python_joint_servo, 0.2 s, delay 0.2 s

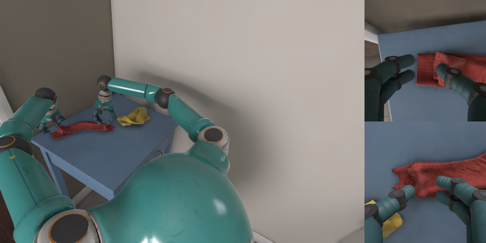R joints 110 40 -73 54 91 -84 -10, 670 -116 850, 6 7 -100, 67 74 9, 27, tips 0 -23 145, 12 22 147, -12 22 147. L joints 111 34 -74 46 -105 72 -44, 752 107 859, 37 1 -93, 12 -99 4, 28, tips 0 23 146, 12 -22 147, -12 -22 147. Torso joints 387. Base. Camera -118 226 1530, 49 -63 -60, -70 -70 16
right.servo_j([1.915, 0.692, -1.270, 0.943, 1.581, -1.475, -0.169])
right.gripper.move(0.027)
right.move_thumb(0.000, -0.023, 0.145)
right.move_index(0.012, 0.022, 0.147)
right.move_middle(-0.012, 0.022, 0.147)
left.servo_j([1.938, 0.587, -1.289, 0.811, -1.825, 1.253, -0.760])
left.gripper.move(0.028)
left.move_thumb(0.000, 0.023, 0.146)
left.move_index(0.012, -0.022, 0.147)
left.move_middle(-0.012, -0.022, 0.147)
torso.move(0.387)
base.move(0.000, 0.000, 0.000)

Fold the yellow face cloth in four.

right.servo_j([1.974, 0.672, -1.251, 0.923, 1.577, -1.546, 0.027])
right.gripper.move(0.039)
right.move_thumb(0.000, -0.029, 0.145)
right.move_index(0.012, 0.028, 0.147)
right.move_middle(-0.012, 0.028, 0.147)
left.servo_j([2.017, 0.531, -1.277, 0.665, -1.779, 1.386, -0.712])
left.gripper.move(0.029)
left.move_thumb(0.000, 0.024, 0.146)
left.move_middle(-0.012, -0.023, 0.147)
